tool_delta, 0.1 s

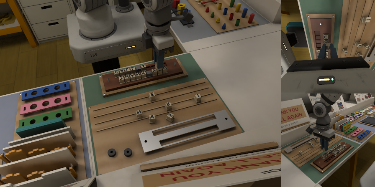R 29 473 541, 1 100 0, 35 -1 -94, 14. Camera 1349, -5 75 66, 100 6 0

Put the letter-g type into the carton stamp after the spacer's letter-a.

R487467505501500508486
